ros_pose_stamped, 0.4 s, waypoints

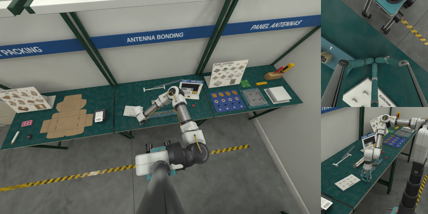R 414 124 12, 0 0 -100, -13 99 0, 4, tips 0 -8 199, 8 4 199, -7 5 200. Base. Camera 39 -13 1161, 41 -6 -91, -16 -99 0
pose: {position: {x: 0.4138, y: 0.1244, z: 0.0122}, orientation: {x: 0.066, y: -0.998, z: -0.001, w: 0.001}}
gripper: {position: 0.0044}
thumb: {thumb_x: 0.0000, thumb_y: -0.0083, thumb_z: 0.1993}
index: {index_x: 0.0077, index_y: 0.0042, index_z: 0.1992}
middle: {middle_x: -0.0072, middle_y: 0.0048, middle_z: 0.1998}
base: {forward: 0.0000, left: 0.0000, turn_left: 0.000}

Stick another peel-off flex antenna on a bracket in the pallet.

pose: {position: {x: 0.4564, y: 0.1181, z: 0.0396}, orientation: {x: 0.073, y: -0.997, z: -0.002, w: 0.001}}
gripper: {position: 0.0057}
thumb: {thumb_x: 0.0000, thumb_y: -0.0091, thumb_z: 0.1998}
index: {index_x: 0.0082, index_y: 0.0043, index_z: 0.1997}
middle: {middle_x: -0.0073, middle_y: 0.0047, middle_z: 0.1992}
base: {forward: 0.0001, left: 0.0001, turn_left: 0.000}
